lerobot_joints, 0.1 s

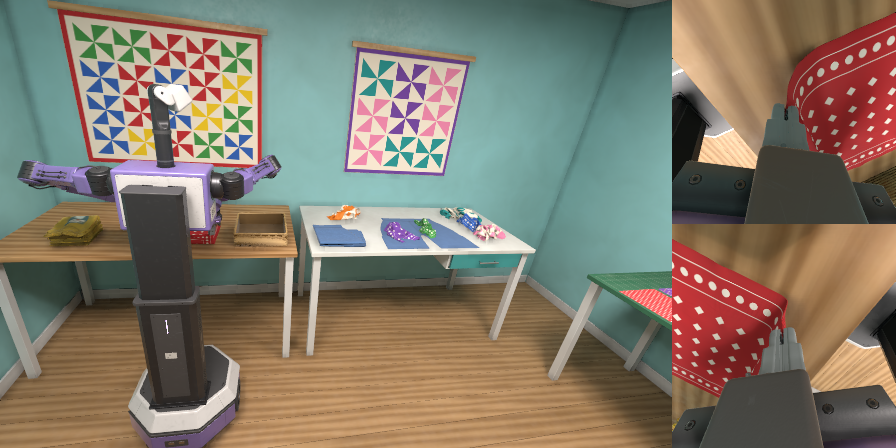R joints 103 36 47 131 40 59 -33, 361 -92 91, 22 15 -96, -80 -54 -26, 2. L joints 102 78 44 138 37 62 -68, 352 237 91, 22 -14 -96, 83 -49 27, 2. Torso joints 832. Base. Camera -1306 -418 881, 90 -19 -39, -17 -98 9
{"right_j1.pos": 102.7, "right_j2.pos": 36.2, "right_j3.pos": 46.8, "right_j4.pos": 131.0, "right_j5.pos": 39.7, "right_j6.pos": 59.3, "right_j7.pos": -33.5, "right_grip.pos": 2, "left_j1.pos": 101.8, "left_j2.pos": 78.0, "left_j3.pos": 43.5, "left_j4.pos": 137.8, "left_j5.pos": 37.4, "left_j6.pos": 61.7, "left_j7.pos": -67.6, "left_grip.pos": 2, "t1.pos": 832.5, "forward.pos": 0.0, "left.pos": 0.0, "turn_left.pos": 0.0}

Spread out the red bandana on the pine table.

{"right_j1.pos": 106.5, "right_j2.pos": 34.6, "right_j3.pos": 51.6, "right_j4.pos": 126.3, "right_j5.pos": 55.4, "right_j6.pos": 64.2, "right_j7.pos": -37.9, "right_grip.pos": 0, "left_j1.pos": 106.3, "left_j2.pos": 72.0, "left_j3.pos": 48.1, "left_j4.pos": 134.4, "left_j5.pos": 47.2, "left_j6.pos": 70.7, "left_j7.pos": -64.9, "left_grip.pos": 0, "t1.pos": 832.5, "forward.pos": 0.0, "left.pos": 0.0, "turn_left.pos": 0.0}
